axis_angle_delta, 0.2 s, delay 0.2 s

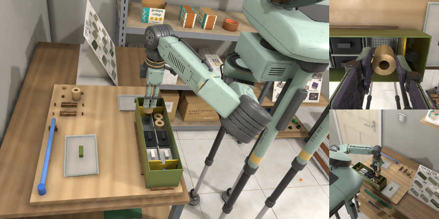R 544 -3 177, 0 0 -100, 0 -100 0, 35. Base. Camera 730 754 779, -24 -74 -63, -97 18 16

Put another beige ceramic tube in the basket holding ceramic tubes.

position: 0.1 0.0 -5.7; rotation: 0.37 -0.83 -0.41 0.1; gripper: 0.0
base: 0.0 0.0 0.0
